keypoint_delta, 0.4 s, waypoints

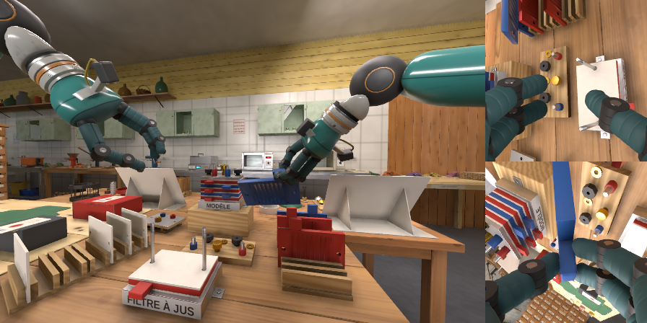R 96 37 390, -50 67 56, -13 57 -81, 5, tips 0 -11 142, 12 12 145, -12 12 145. L -177 -3 298, 59 74 32, -23 54 -81, 30, tips 0 24 145, 12 -23 147, -12 -23 146. Base. Head 1 1. Camera 292, 0 3 100, 100 0 0

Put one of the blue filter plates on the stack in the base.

R402554418492430538498437560t500528482i500476487m500475487 L500500500501498504499503497t500500500i500500500m500500500
